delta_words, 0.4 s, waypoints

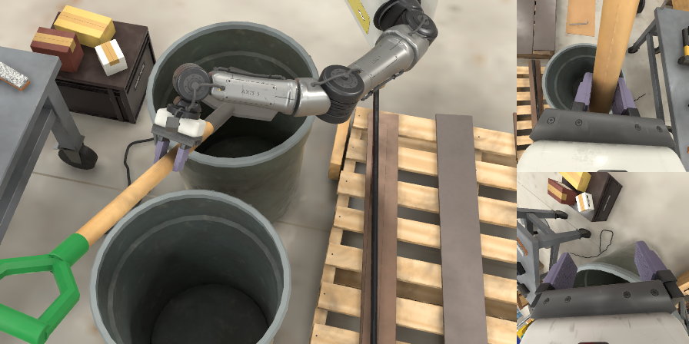R -170 1564 1531, -55 82 17, 80 45 41, 94. L -220 1266 719, -31 61 -73, -93 -1 38, 33. Base. Camera 2274, -2 88 48, 100 3 0

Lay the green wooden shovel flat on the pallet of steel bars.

R left 1 near 2 tipaway 0 L right 22 up 18 near 27 tipaway 2 ccw 1 tipright 1 close 32 B500500500
